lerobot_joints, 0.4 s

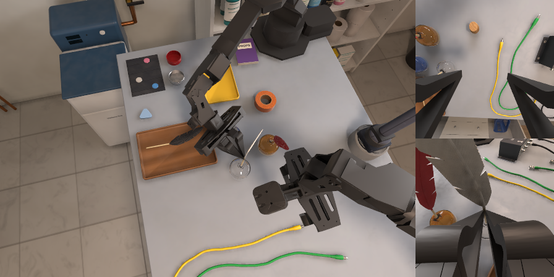R joints 33 33 77 52 74 76, 397 -63 109, -38 66 -65, 86 50 0, 3. L joints 54 24 63 -2 93 52, 342 87 186, 2 2 -100, 4 100 2, 66. Camera 562 123 772, -14 -36 -92, -94 33 2
{"right_j1.pos": 33.3, "right_j2.pos": 33.4, "right_j3.pos": 77.1, "right_j4.pos": 52.2, "right_j5.pos": 74.4, "right_j6.pos": 75.8, "right_grip.pos": 4, "left_j1.pos": 54.4, "left_j2.pos": 24.3, "left_j3.pos": 63.4, "left_j4.pos": -1.7, "left_j5.pos": 92.8, "left_j6.pos": 51.7, "left_grip.pos": 100}

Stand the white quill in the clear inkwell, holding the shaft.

{"right_j1.pos": 33.3, "right_j2.pos": 34.3, "right_j3.pos": 77.6, "right_j4.pos": 52.4, "right_j5.pos": 73.9, "right_j6.pos": 74.8, "right_grip.pos": 0, "left_j1.pos": 54.4, "left_j2.pos": 24.3, "left_j3.pos": 63.4, "left_j4.pos": -1.7, "left_j5.pos": 92.8, "left_j6.pos": 51.7, "left_grip.pos": 100}
